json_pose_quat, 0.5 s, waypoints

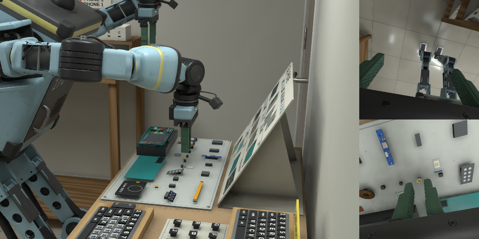R 537 -226 900, 0 0 -100, -2 -100 0, 18. L 329 231 1105, 0 0 -100, 0 -100 0, 110. Base. Camera 757 -1616 1405, -16 94 -29, 98 17 1
{"right": {"position": [0.537, -0.226, 0.900], "rotation": [0.001, 1.000, -0.010, 0.002], "gripper": 0.018}, "left": {"position": [0.329, 0.231, 1.105], "rotation": [0.000, -1.000, 0.000, 0.000], "gripper": 0.110}, "base": [0.000, 0.000, 0.000]}

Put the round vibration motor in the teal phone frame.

{"right": {"position": [0.537, -0.225, 0.875]}}
